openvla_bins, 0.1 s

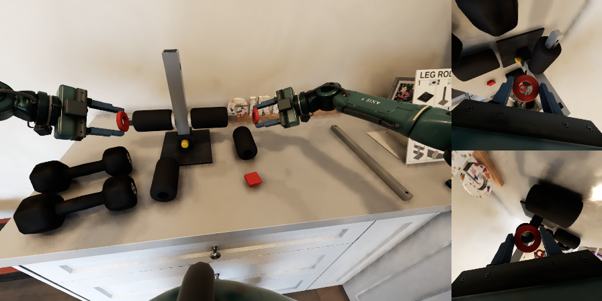R 108 -114 613, -85 17 49, 10 98 -16, 52. L -283 -76 485, 64 6 76, -10 -98 16, 52. Base. Head -7 40. Camera 442, 0 -77 -64

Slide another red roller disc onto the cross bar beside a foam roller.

124 127 132 128 128 128 98 113 124 140 128 129 129 98 128 128 128 128 128
